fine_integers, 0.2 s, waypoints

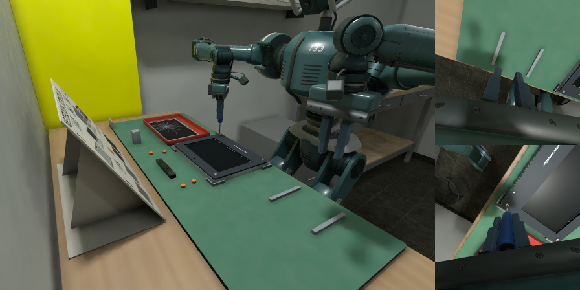R 351 -134 110, 0 0 -100, 60 80 0, 17. L 374 360 182, 0 0 -100, 21 -98 0, 22. Base. Camera 793 647 392, -44 -80 -41, -88 48 2
35126,-13420,11019,9873,29769,-11,1729,37440,36031,18203,-31221,-3376,17,2171,0,0,0

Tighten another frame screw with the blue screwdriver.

35039,-13370,11619,9903,29759,-13,32,37432,36032,18170,-31220,-3375,20,2171,0,4,-2
